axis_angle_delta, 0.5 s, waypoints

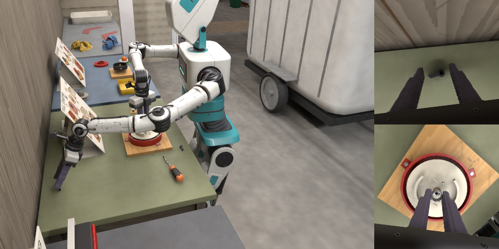R 359 101 951, 0 0 -100, -81 -58 0, 22. L 739 396 898, 49 8 -87, 16 -99 0, 52. Base. Camera 420 1500 1745, -17 -85 -50, -98 20 0

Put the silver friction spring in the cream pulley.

right position: 0.1 -0.1 -0.5; rotation: 0.02 0.24 -0.97 0.4; gripper: 1.1
left position: 0.0 0.0 0.0; rotation: 0.38 -0.60 -0.71 0.1
base: 0.0 0.0 0.0
